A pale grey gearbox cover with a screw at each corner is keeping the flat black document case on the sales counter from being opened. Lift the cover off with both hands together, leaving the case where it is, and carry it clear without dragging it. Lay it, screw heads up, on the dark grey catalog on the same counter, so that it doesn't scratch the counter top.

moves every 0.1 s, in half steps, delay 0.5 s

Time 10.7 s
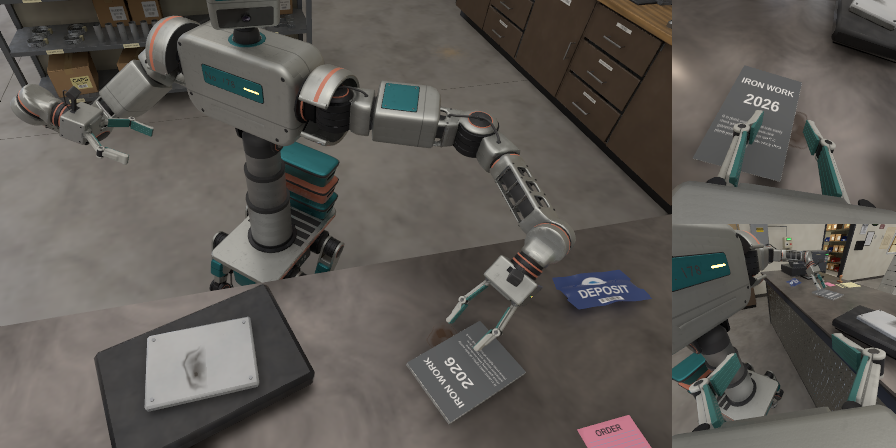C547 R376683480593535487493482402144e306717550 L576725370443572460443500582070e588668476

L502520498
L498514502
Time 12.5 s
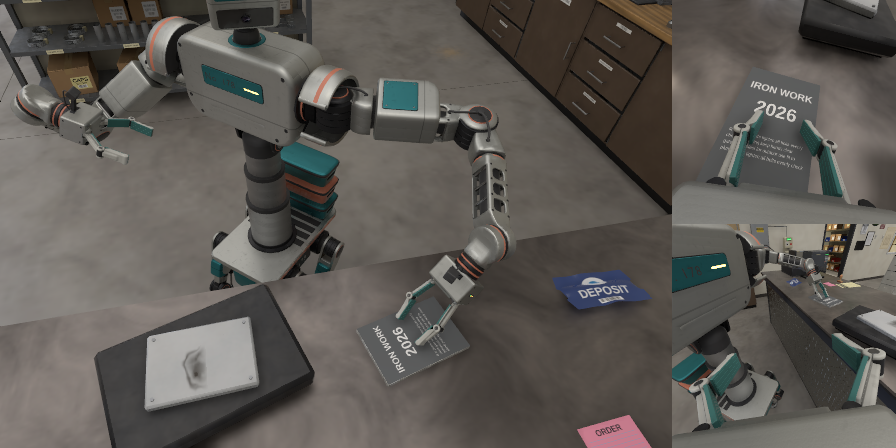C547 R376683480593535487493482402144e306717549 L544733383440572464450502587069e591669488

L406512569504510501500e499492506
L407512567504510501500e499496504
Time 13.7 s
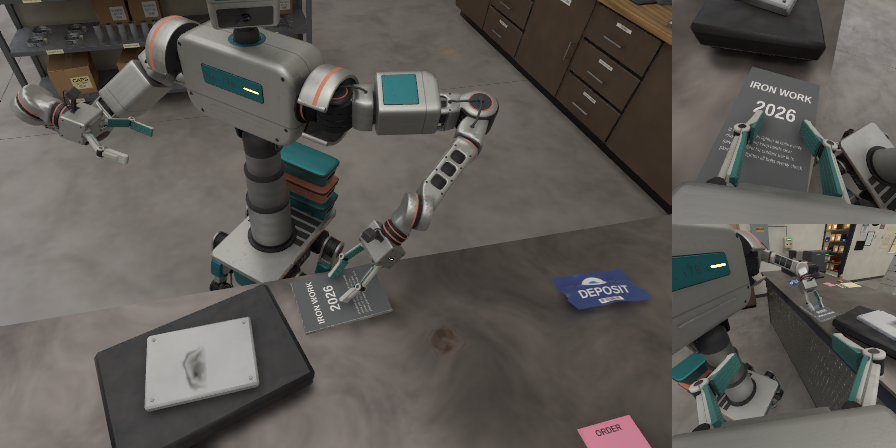C547 R376683480593535487493482402144e306717550 L505733410436572472462502593069e592664496

hold
hold
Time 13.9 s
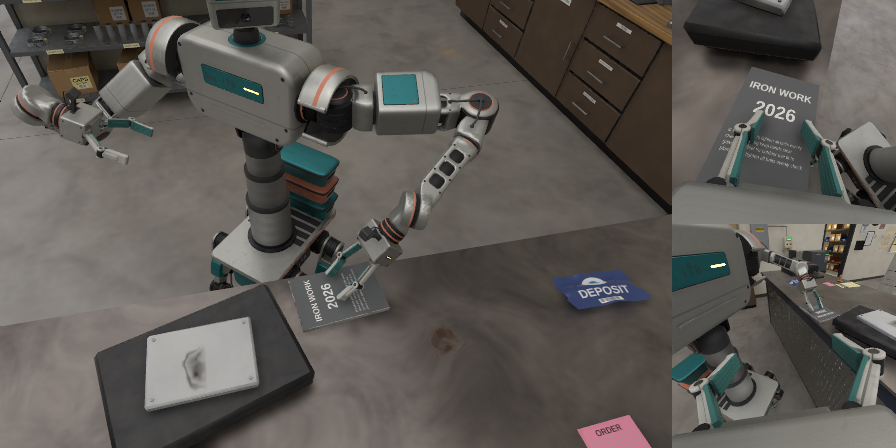C547 R376683480593535487493482402144e306717550 L504731411436572474463501593074e592664496

hold
hold
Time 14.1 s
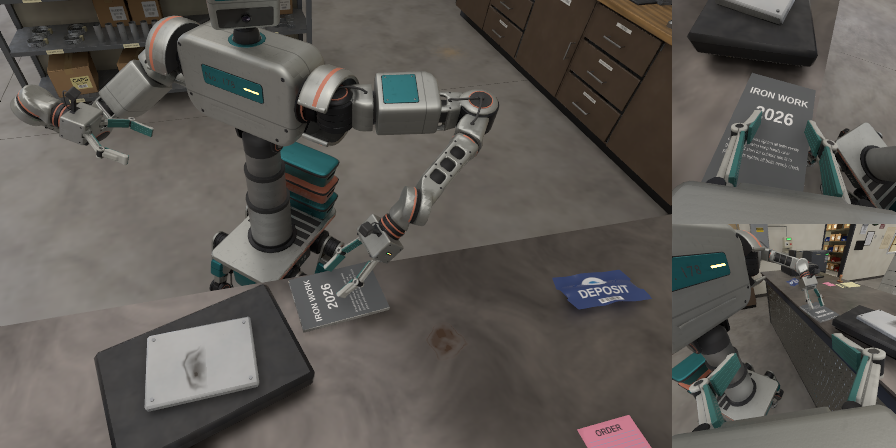C547 R376683480593535487493482402144e306717550 L504726411436572474463501593075e592663496

hold
hold
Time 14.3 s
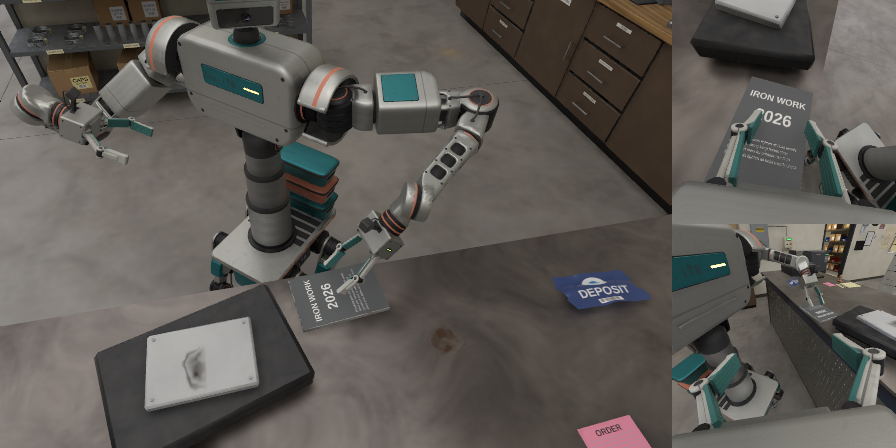C547 R376683480593535487493482402144e306717550 L504725411436572474463500593075e592663497

R510502490494504507460 L494496482500500500460
R524506477486508515460 L486492464500500500460
R547512449473514527460 L474486433500502500460e490514426
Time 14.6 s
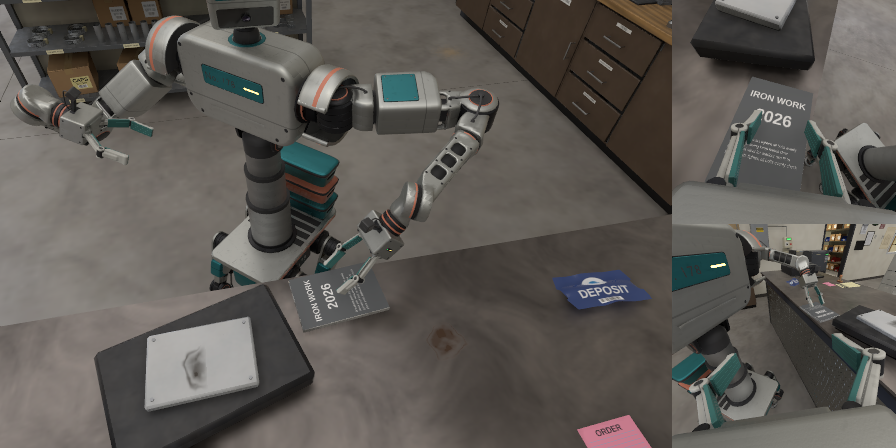C547 R376683480593535487493482402144e306717550 L504725411436572474463500593075e592663497

R563518424465518535460 L465482410500504500460
R573522406460522540460 L459478394500506500460
R571524395458522540460e523478434 L453476391500506500471
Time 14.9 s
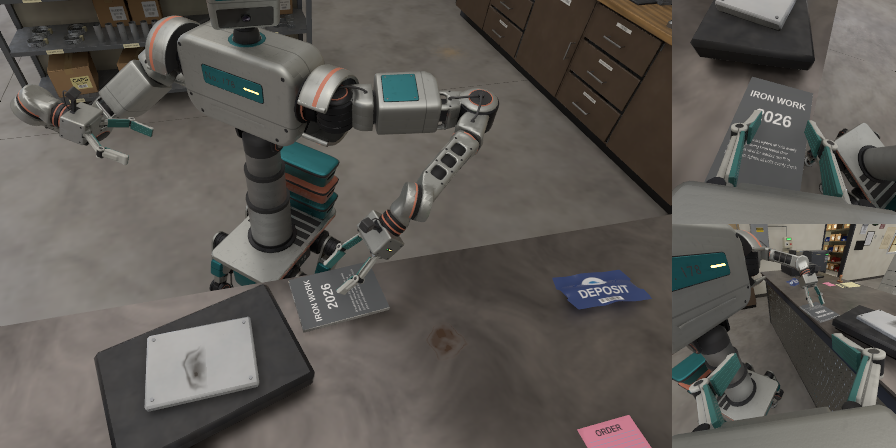C547 R376683480592536487493482402142e306717550 L504725410435572474463500593075e592663496

R568526390460522538470e530480431 L451478392
R565528388463520537500e537482428 L449478392500504502500
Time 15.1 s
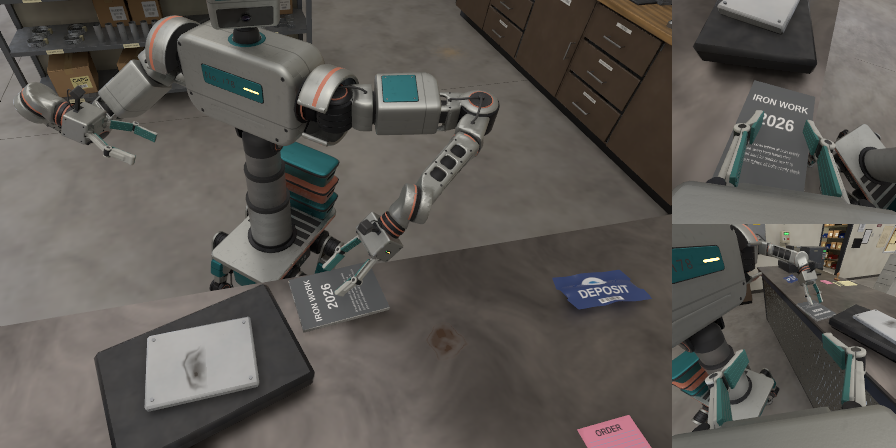C547 R379684476589541481491475404102e306716547 L502724406435572475464500593046e592663491

R563528387466520533500 L449478392498504502500
R559530384466518531500 L446478393498506502500
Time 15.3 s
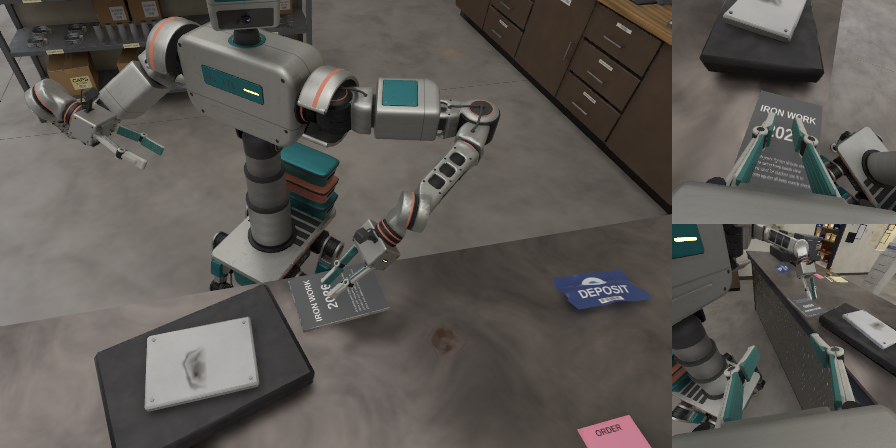C547 R385686469583548471489464407064e307714542 L499722397435572476465500594015e590665481

R557530384469518530500 L442480396498506500500
R553530383471518528500 L439480398498506500500
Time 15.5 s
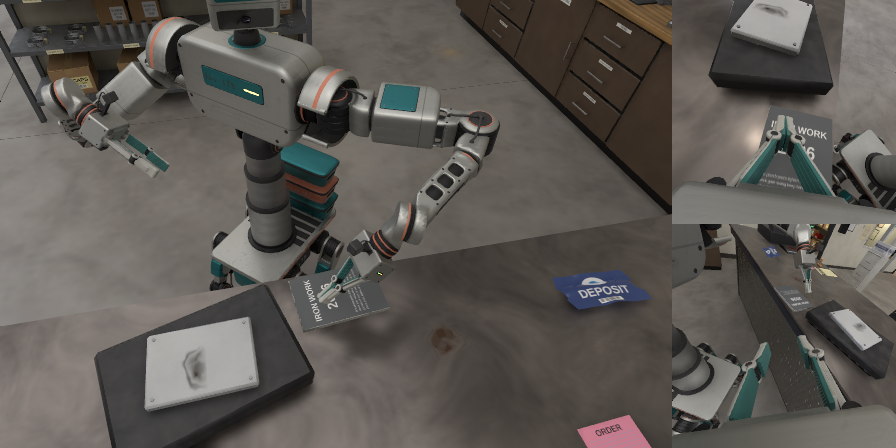C547 R391688460575553461489452413035e310712536 L495720388434572478467499594000e586666471

R552530381471516526500e560492434 L435482397498504500500
R552532381473516527500e564492437 L435482399498504500500
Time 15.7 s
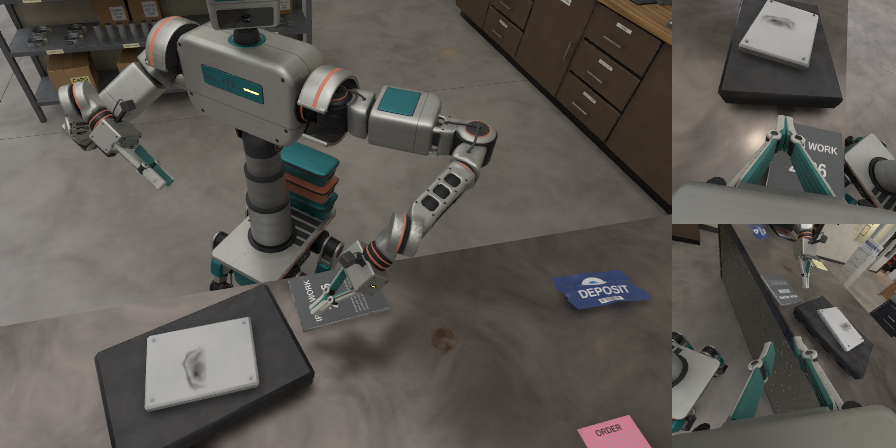C547 R397691450567556452490442419034e313711530 L490719378434572479469499595000e582667461

R552532381474514525500e555474439 L430484404498506502500
R550532380474514525500e542448440 L425486407498506502500
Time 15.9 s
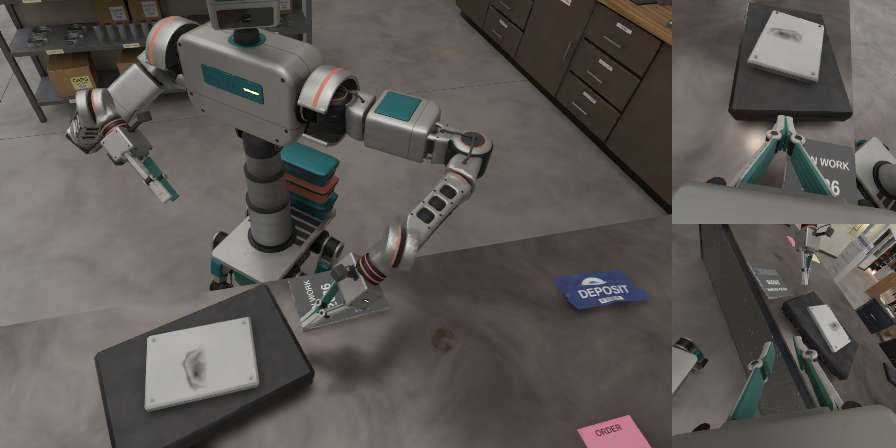C547 R402693440560557443492434425034e316709524 L486717370433572480471499596000e577668452

R546532379476514523500e541436440 L420490410498506502500
R546534381476514523500e549436439 L413490414498506500500e384494424
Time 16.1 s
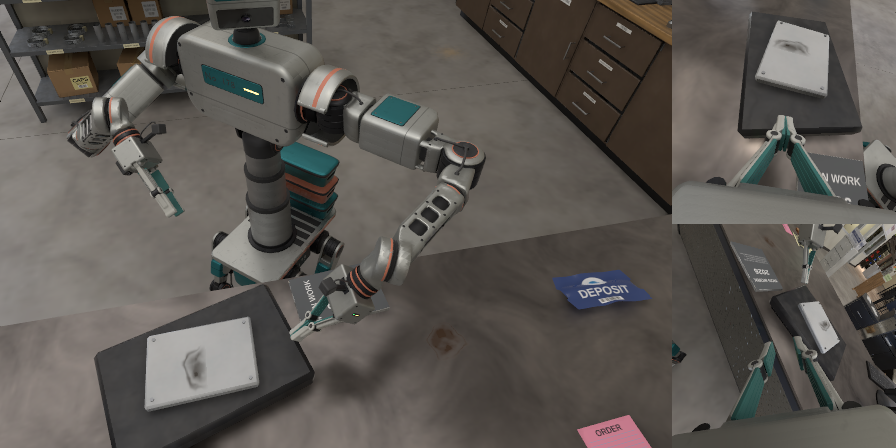C547 R406696430552557436494428431034e321707518 L480715361433572481473499596000e570669444

R544534381477514521500e559438440 L407494421498508500500e374492430
R543532385479512520500e561418440 L405496429498508500500
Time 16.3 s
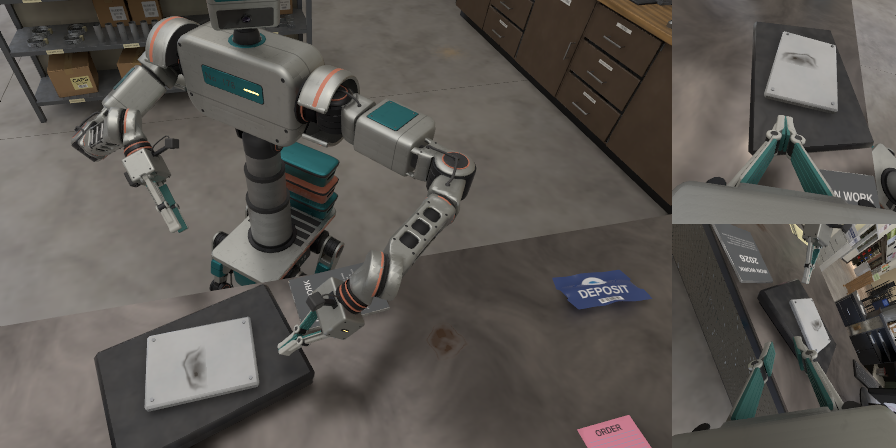C547 R411698420545556430497423436034e326706512 L474714352432572483474499597000e563670436

R537528394481510518500e558400445 L409500442498508500500
R531524409484508515500e558396452 L418502455498506500500
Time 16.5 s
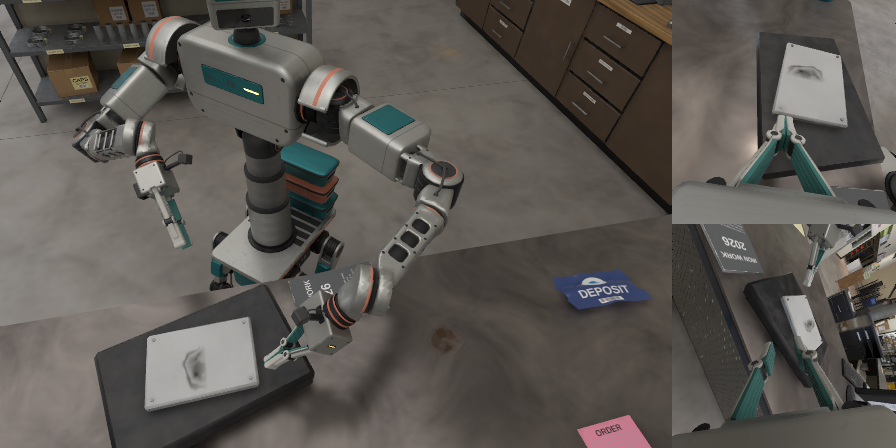C547 R415701410539553425500419442034e330701507 L468713345431571484477499597000e554670429

R522518429487506511500e551416465 L435504471498504500500
R514512450490506508500e542446477 L453504481498502500500
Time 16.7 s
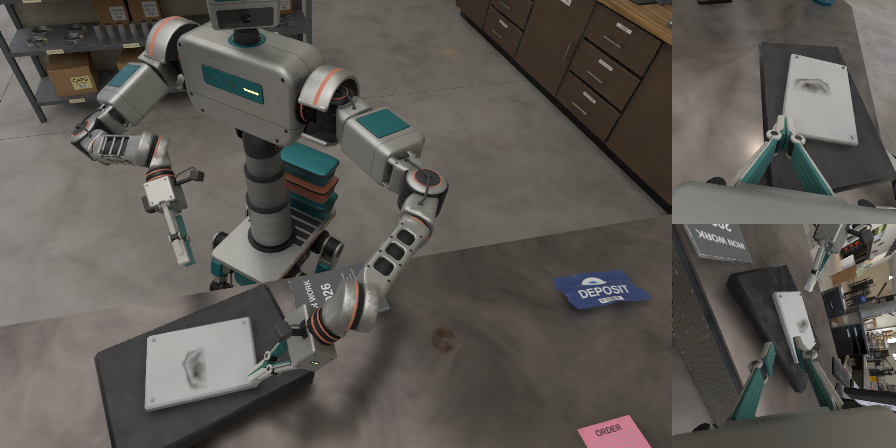C547 R419704400532551420503415447034e334695502 L460712338431571486479499598000e543669422

R507506471e528470486 L474502490
hold
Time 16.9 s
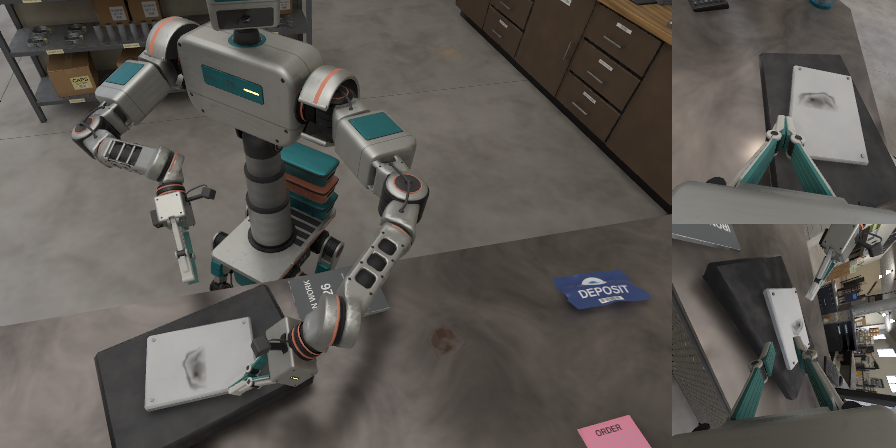C547 R423707390527548417507413452034e340687497 L452712332431571488482499598000e532669417

hold
hold
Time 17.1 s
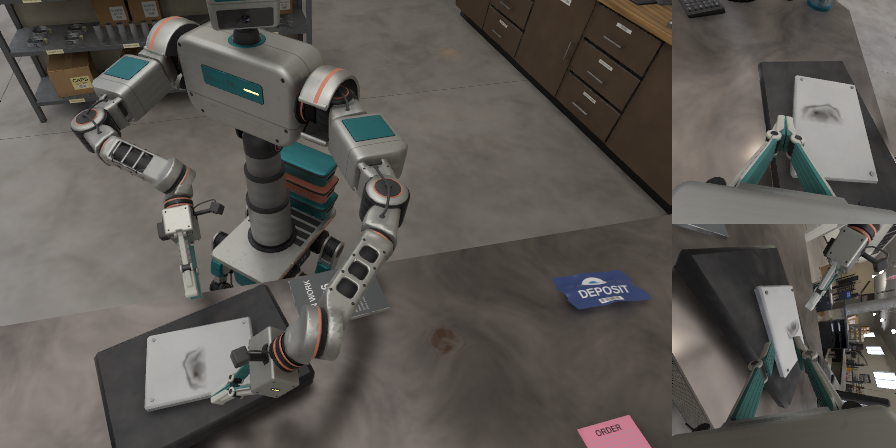C547 R425709384524546414509411455034e345679493 L446712329430571489484499599000e523669415

L500500500
hold
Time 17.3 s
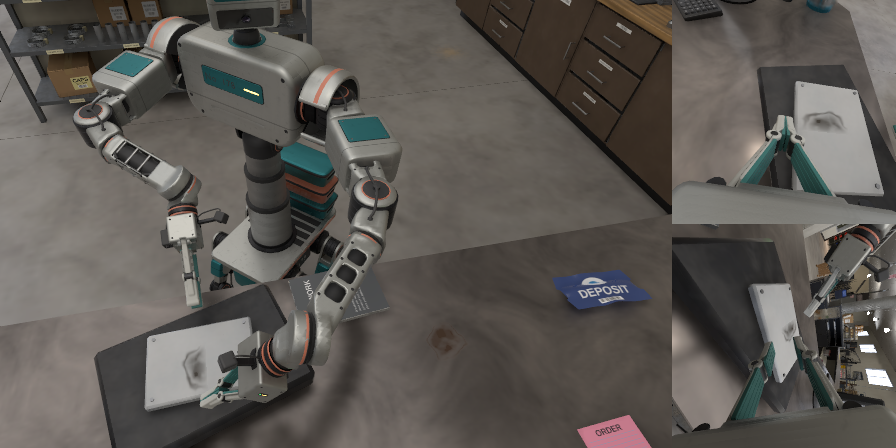C547 R426709380522544413510410457034e348676492 L443712328430571489484500599000e519669414

R501510496 L500510502
R502524492500498500500e509502496 L500524502
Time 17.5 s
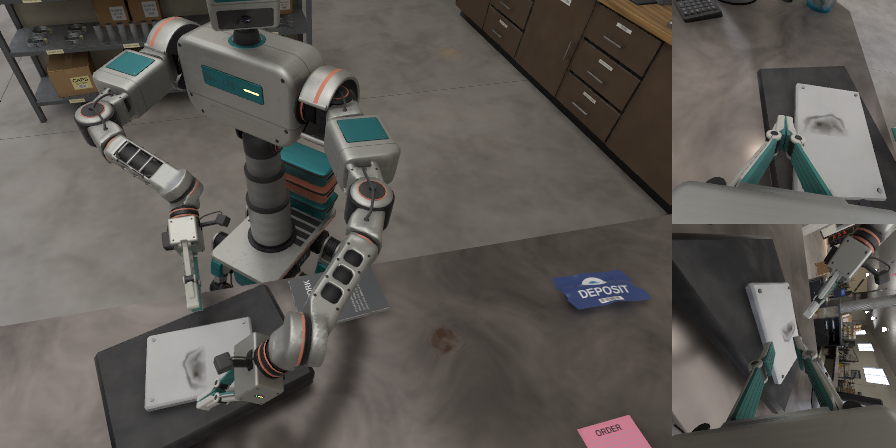C547 R426709380521544413510410457034e348676492 L442712328430571489484500599000e519669414

R503538486e511500498 L499538506
R504544484e515494495 L498544508
R504538484e520496492 L497538514
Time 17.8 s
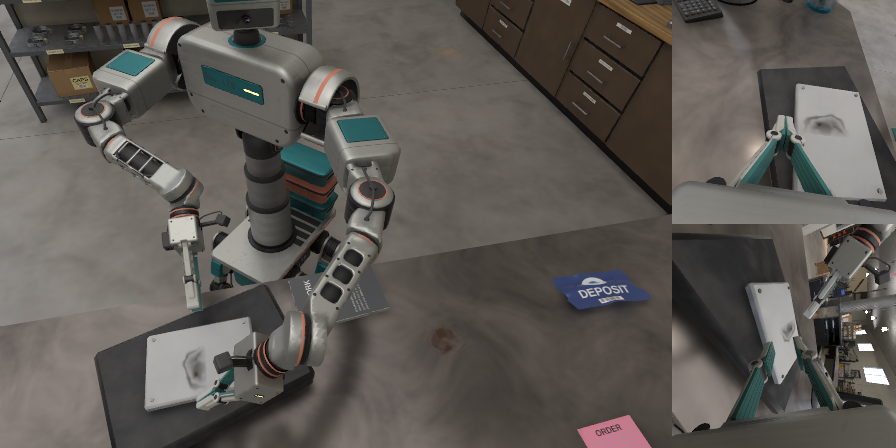C547 R426709380521544413510410457034e348676492 L442712328430571489484500599000e519669414

R504528484 L498528518
R504514481 L495514521
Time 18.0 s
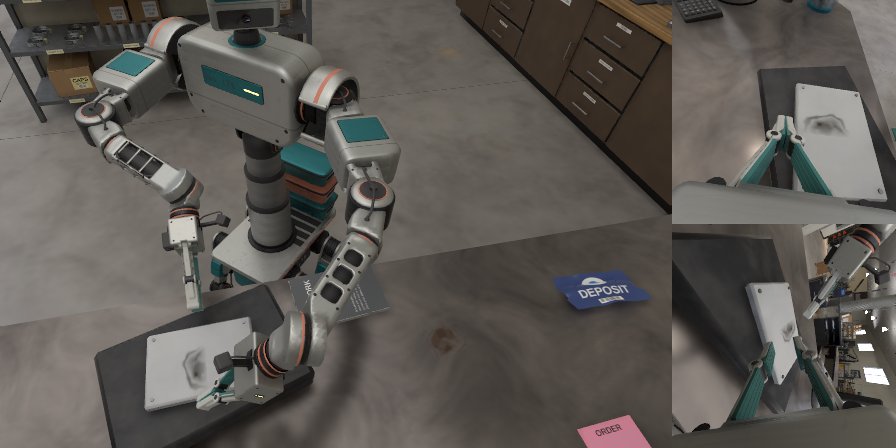C547 R426711379521544413510410457034e349676491 L442714328430571489484500599000e519669414

R505506477 L495506523
R506500475 L494502525
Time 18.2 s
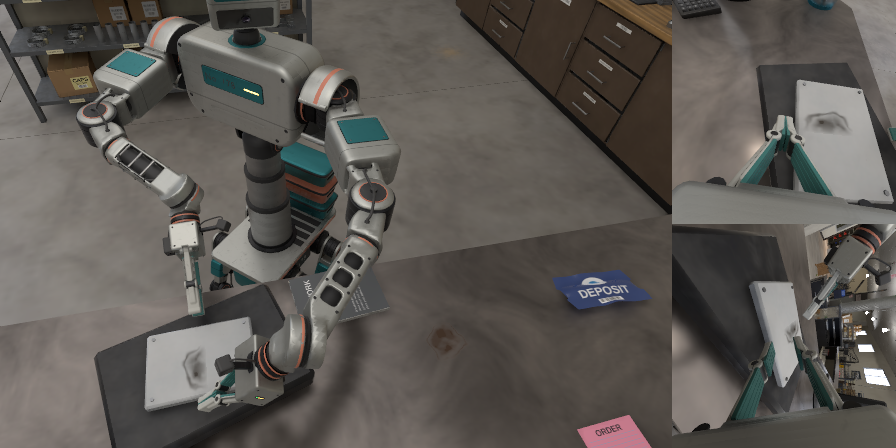C547 R427714378522544413510410458034e350676491 L442717329430571489484500599000e520671414

R506498475 L494500527
R506494475 L489496532
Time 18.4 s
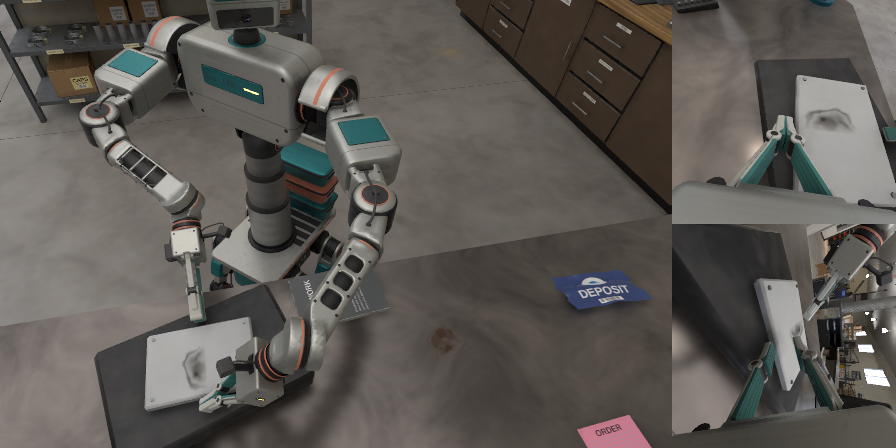C547 R427717377522544413511410458034e352676491 L442720330430571489484500599000e522673414

R504490474 L487490532
R504480474 L483480531
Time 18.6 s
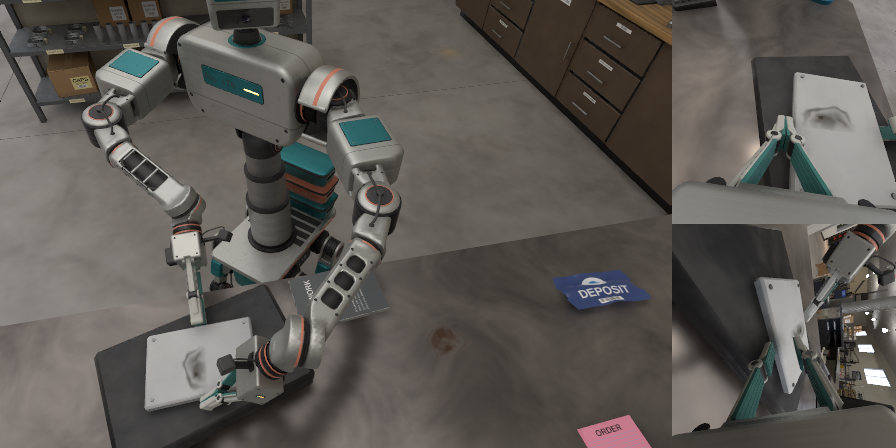C547 R427718375522544413511410457034e353676490 L441721332431571488484501599000e524673415

R501468476494502501507 L481470530
R501460476 L481466529
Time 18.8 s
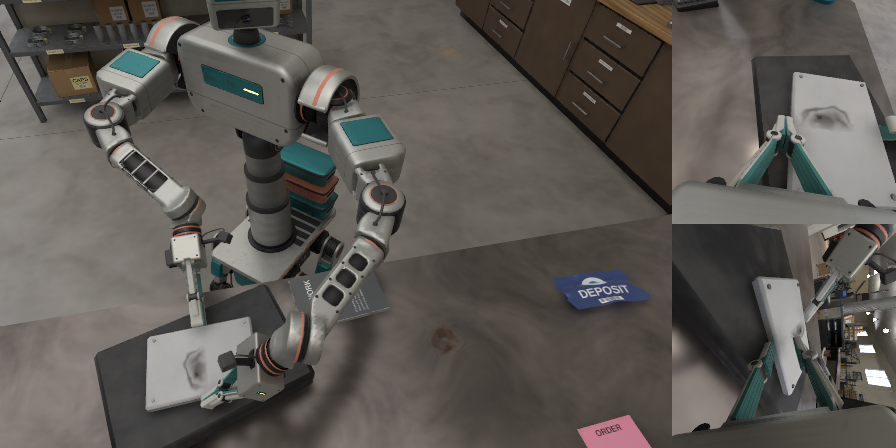C547 R428718374522545414511411456035e354675490 L442721332431571486482502598000e526673416

R501454478 L481468529
R501460478 L481476529
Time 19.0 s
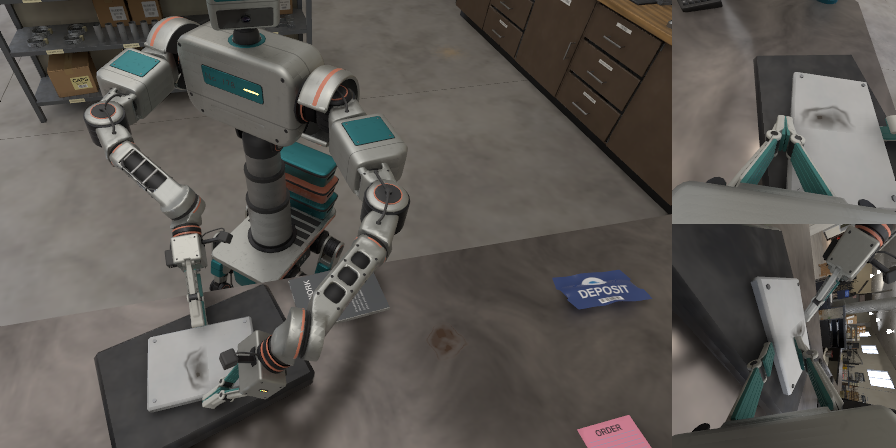C547 R428718374523546414511411455037e355674490 L443721332432571484481503598000e528673416

hold
hold
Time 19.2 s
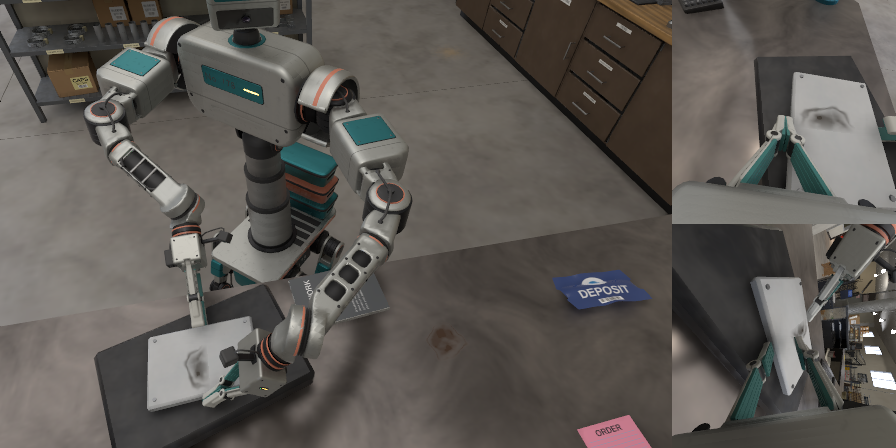C547 R428717374522548415512412453039e355673489 L443719332432571484480503598000e529672416

hold
hold
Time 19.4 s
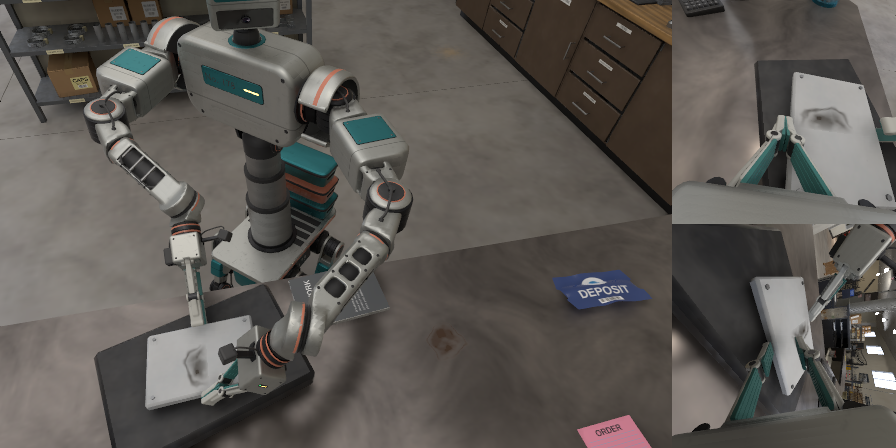C547 R428715374522549416512413453039e355671489 L443716332432571484480503598000e529671416

hold
R509476488486498497500 L495494538505506503500
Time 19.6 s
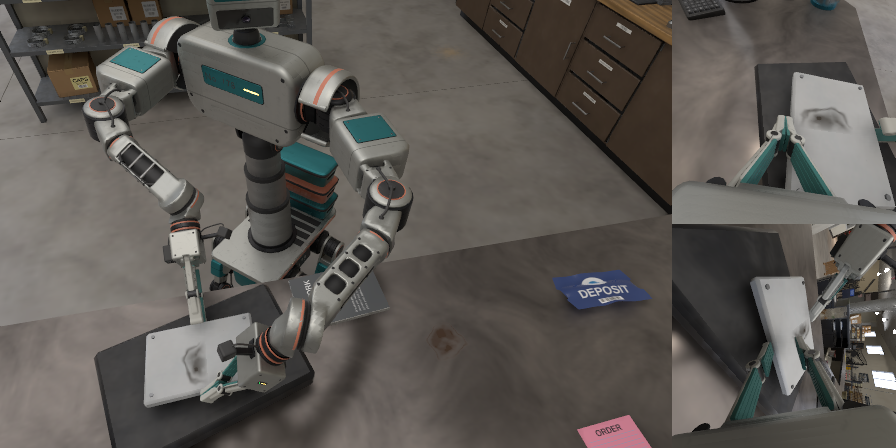C547 R428713374522549416512413453040e355670489 L443714332432571484480503598000e529670416

R519470496486494497500 L512492548505502503500
R538462513488488497500 L537486564505496503500
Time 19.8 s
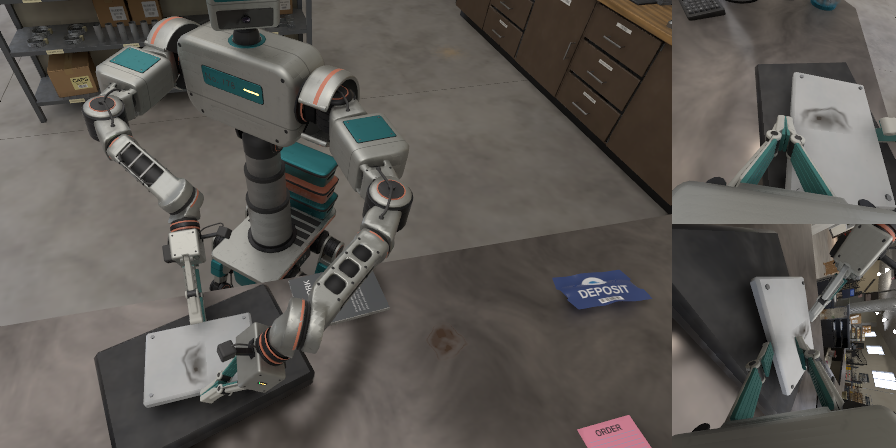C547 R428713374522549416512413453040e355670489 L443714332432571484480503598000e529670416

R552458524488484497500 L556482578507490504500
R566460536488480497500 L573482593507486504500
R574464544489476495500 L585484602507482504500
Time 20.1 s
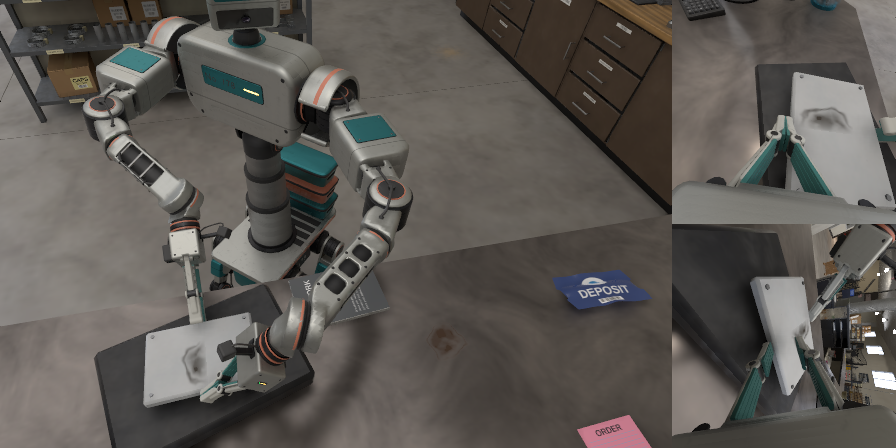C547 R428713374522549416512413453040e355670489 L443714332432571484480503598000e529670416

R579470549491474496500 L592490609505482503500
R581476551491472496500 L593494612505480503500
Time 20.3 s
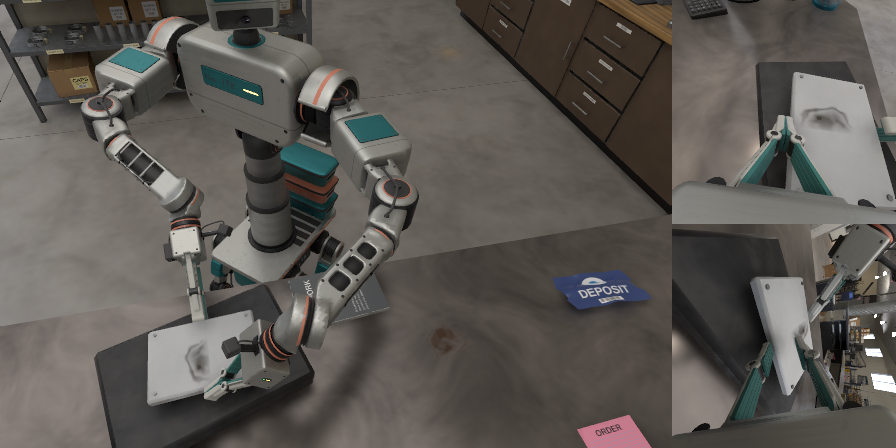C547 R431712376525548416514412454039e354669490 L446714335432571482477503597000e535670419

R583482550491472496500 L593496614505480503500
R583486550491472496500 L591496611507480504500
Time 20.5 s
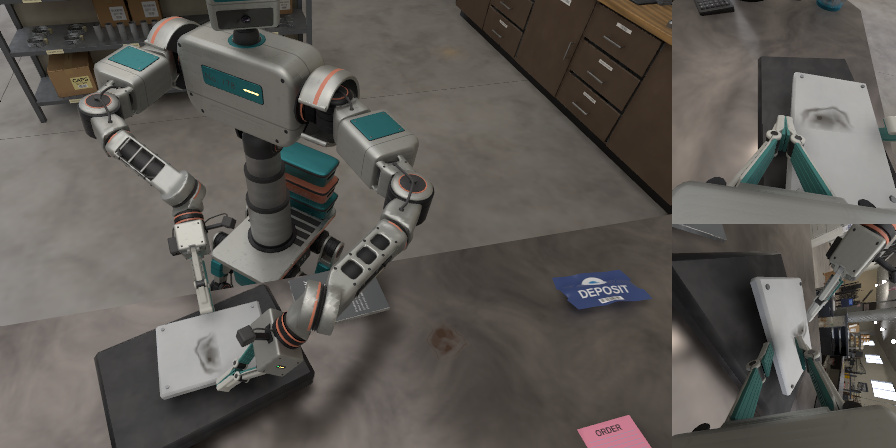C547 R435709380530548417516412455039e353667490 L454712340433571478471503596000e546669424

R585488550491472496500e513504495 L589496613507480504500
R587488551491472496500e520504494 L589496613507480504500
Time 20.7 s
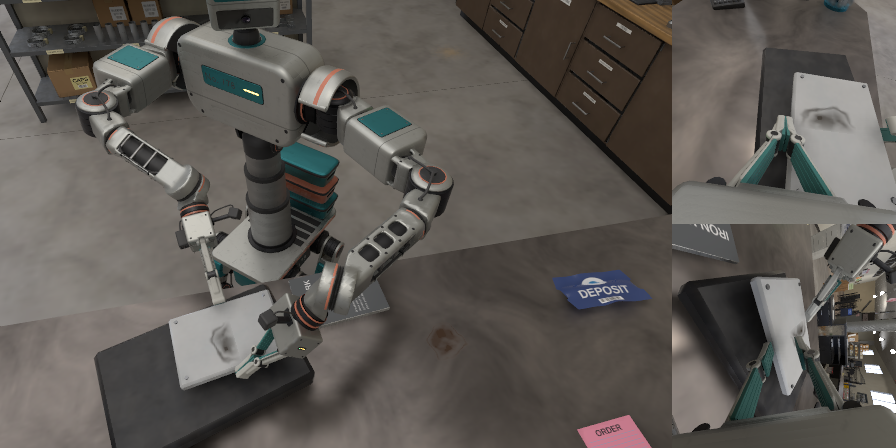C547 R441708386536548420519412457038e352666490 L463712347435571472463503593000e557669431

R591488552493472494500e522506493 L589498613505480503500e575492630
R591484552493472494500 L587498612505480503500e565494636
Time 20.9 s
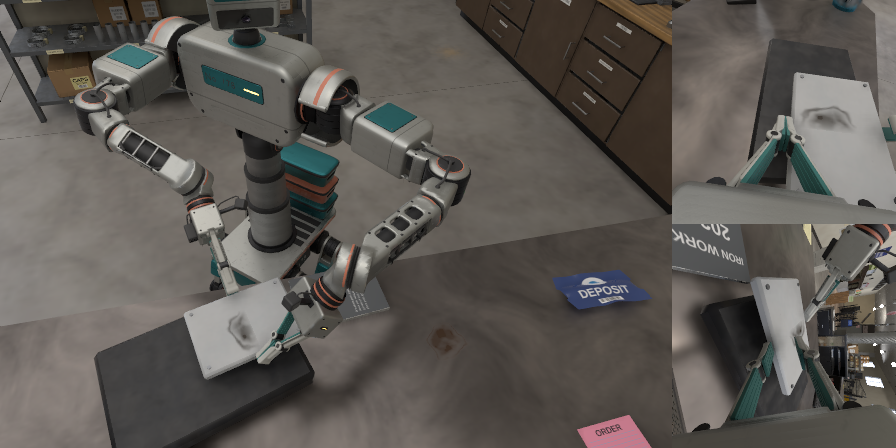C547 R447707391543548423523412458038e351666490 L472712354438571466456503590000e568668441

R591486550493474494500 L583500611505482503500
R591488550491474494500 L582500609505482503500
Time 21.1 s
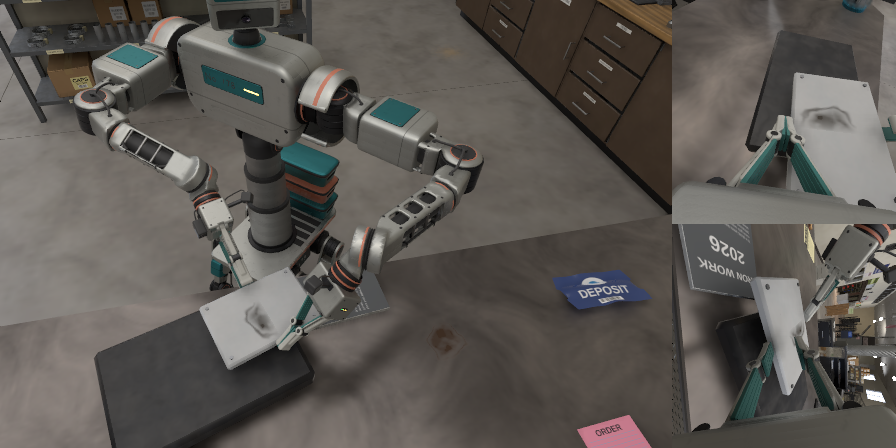C547 R454707397549547427526412461038e351665490 L481711362440571462448503586000e576668451

R590490545491474494500 L577502604505482503500
R585496542493476494500 L569508600505482503500
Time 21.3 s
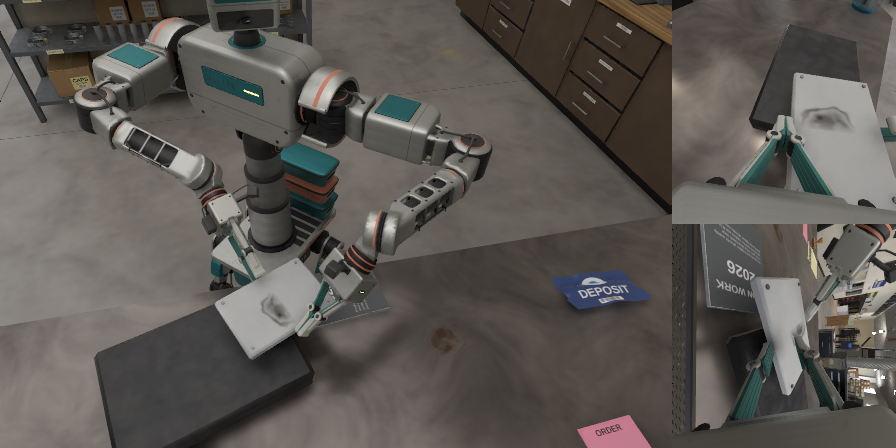C547 R460707402555547431529412463038e352664490 L491711370444571457441503581000e583667462

R576508536493478494500 L556520589505486503500e514500618
R567522530494482492500 L544536576505490503500e506510598
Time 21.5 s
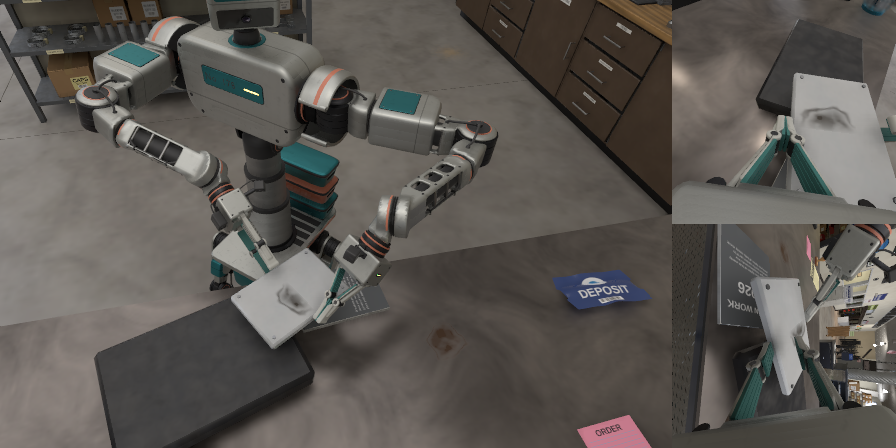C547 R466707407561548436532412465039e354662490 L499711377447571453435503576000e588667474

R557538519494486492500 L527552560503494503500e502512572
R546548513494490492500 L514560546503498503500
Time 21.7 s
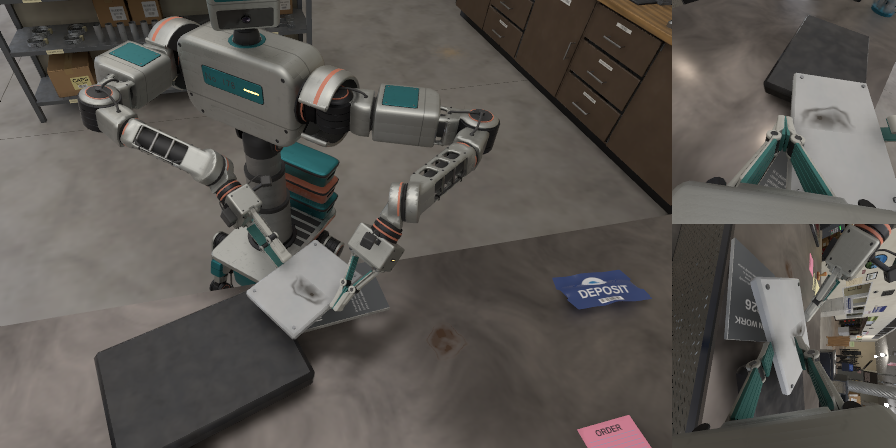C547 R473708412565547441535412468039e356662489 L508711385451571449430503571000e591666486

R536552506 L500564535
R529552500494496492500 L489562528503504505500
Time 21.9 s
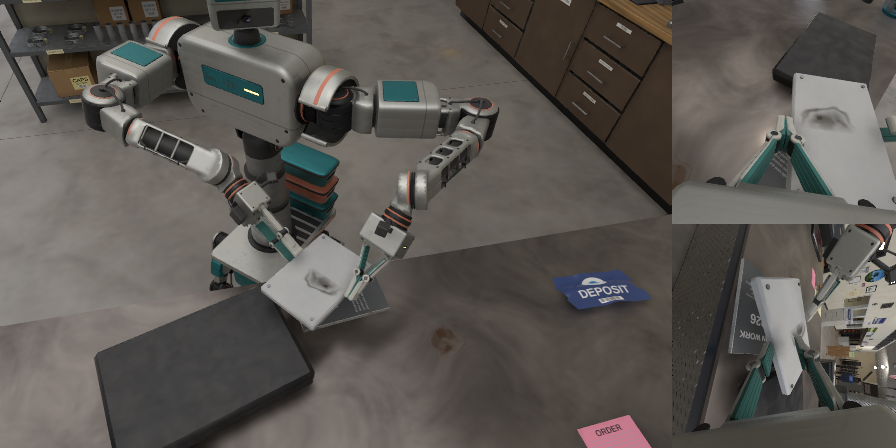C547 R478709416569548446537412470039e359661489 L515712392455571446425502566000e592665497

R524544495 L483552521
R520532494 L480540516
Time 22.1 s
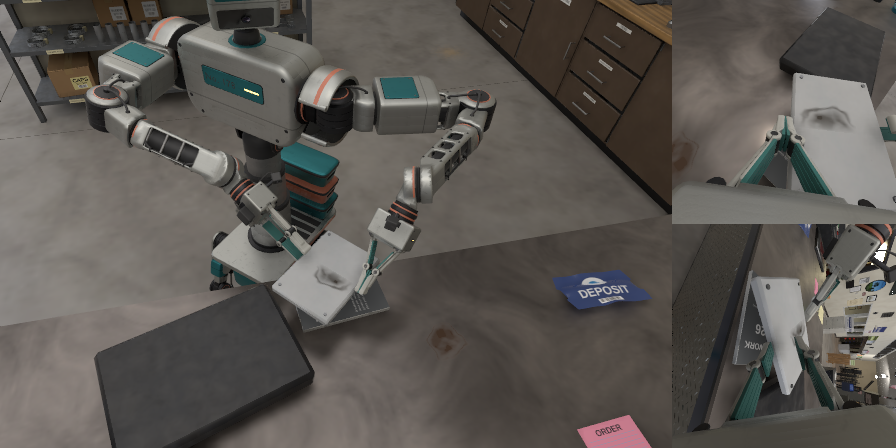C547 R482713419572547449538412472038e360663488 L520716396457571444422502563000e593666504

R520520494 L478528515503506503500
R518514494 L478520514
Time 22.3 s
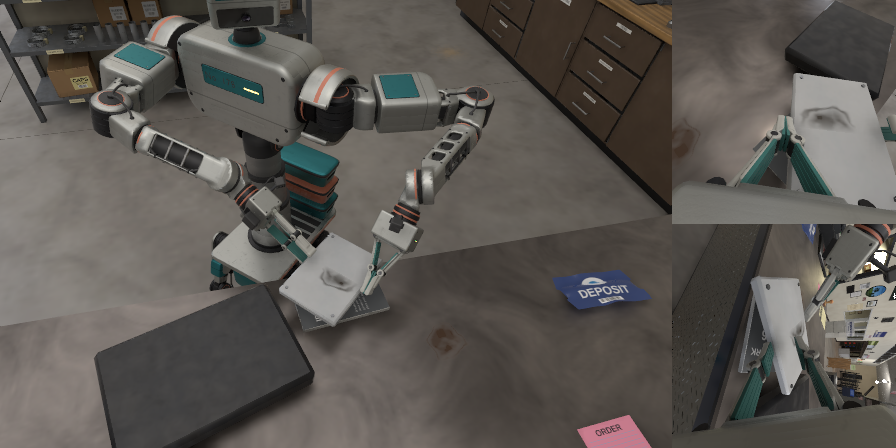C547 R484718420573547450539412473038e362667488 L522722398458571443421502561000e592667508

R516512493 L481514512
R516510493 L481510510
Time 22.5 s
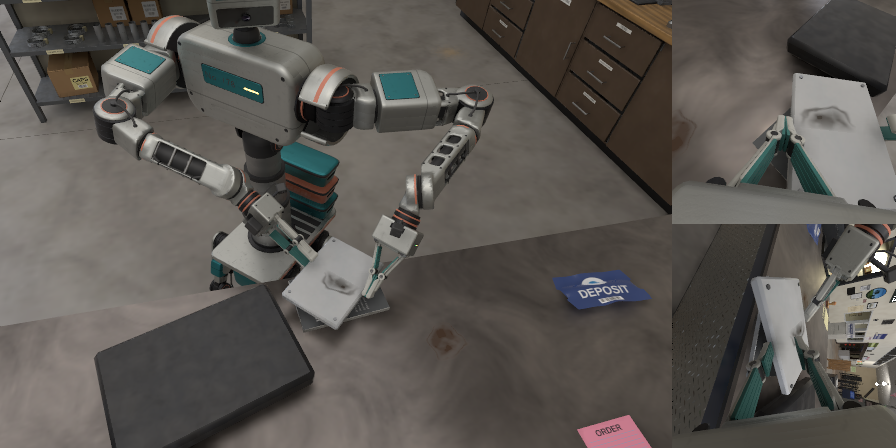C547 R484723421573547451539412473039e362672488 L523727399458571443421502561000e592667508

R515504495 L481506512
hold
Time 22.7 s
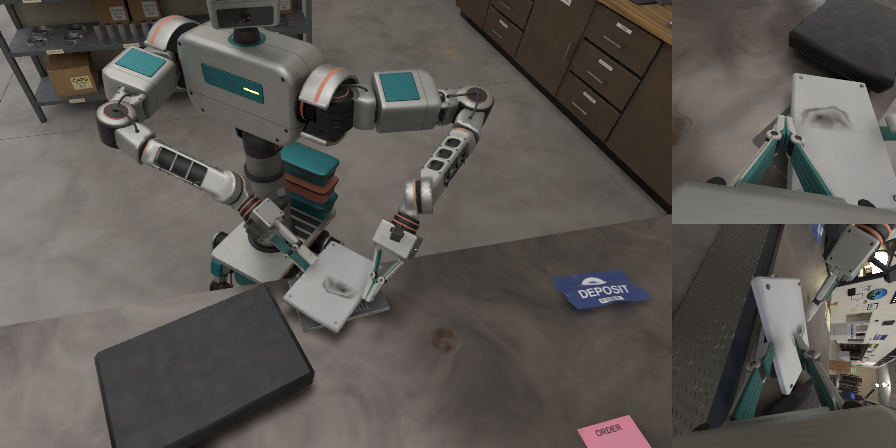C547 R484726421573547451539412473038e362675488 L523730399458571443421502561000e593667508

hold
hold
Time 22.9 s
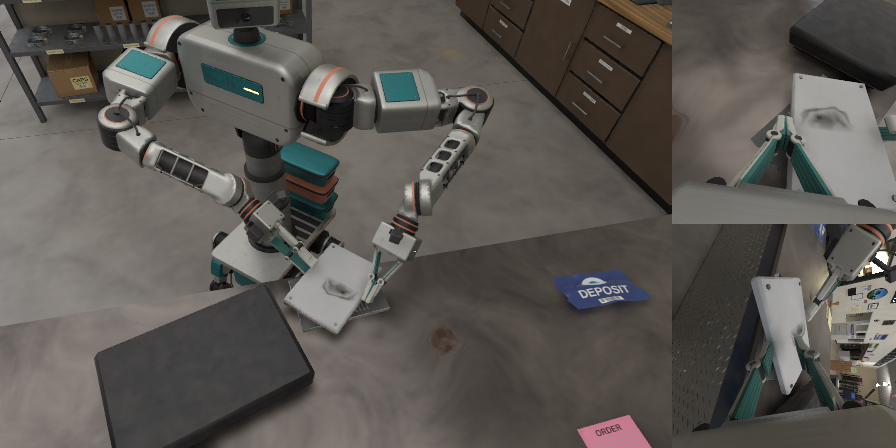C547 R484728421573547451539412473038e362676488 L523731399458571443421502561000e593668507

R508500500 L484502509
R501500504 L488502506
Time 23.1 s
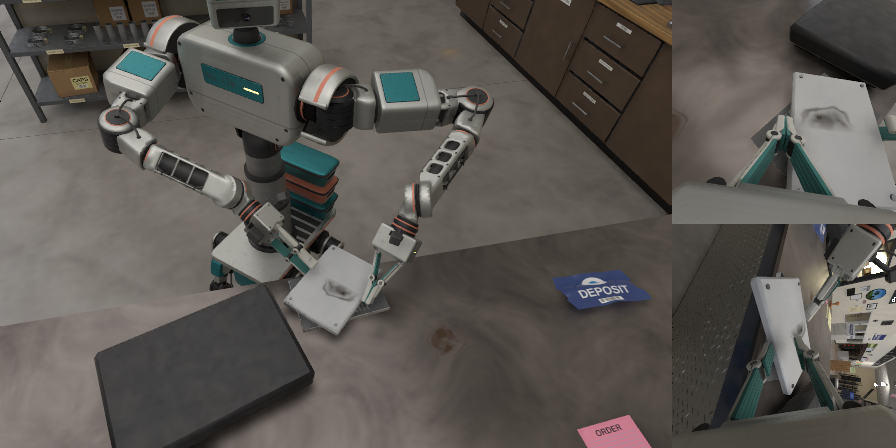C547 R484729421574546451538411474036e362678489 L523732399458571443421502561000e593668507

R491498510 L498502500e500510500
R482492516498500498500 L508502494e498508498
